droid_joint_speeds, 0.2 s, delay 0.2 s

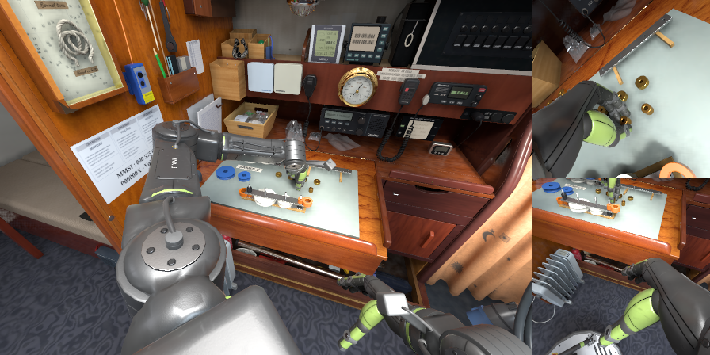R joints 24 -6 -44 119 -146 100 -145, 282 141 63, -42 30 -86, 73 67 -12, 96, tips 15 -12 123, 21 106 124, 4 106 125, -13 107 122, -28 104 102. L joints 79 82 -94 100 49 -61 75, 465 521 26, 0 0 -100, -74 -67 0, 8, tips 16 -37 124, 24 -60 125, 6 -59 125, -10 -40 61, -21 -40 56. Torso joints 351. Base. Head 59 38. Camera 65 78 532, 40 67 -62, 86 -51 0

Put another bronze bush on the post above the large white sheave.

[0.00, 0.00, 0.00, 0.00, 0.00, 0.00, 0.00, 0.00, 0.000, 0.000, 0.000, 0.000, 0.000, 0.000, 0.000, 0.000, 0.000, 0.000, 0.000, 0.000, 0.000, 0.000, 0.000, 0.04, 0.02, 0.04, 0.02, 0.04, -0.06, -0.05, 1.00, 0.000, 0.000, 0.000, 0.000, 0.000, 0.000, 0.000, 0.000, 0.000, 0.000, -0.002, -0.008, -0.003, -0.004, -0.007, 0.000, 0.000, 0.000, 0.00, 0.00, 0.00]
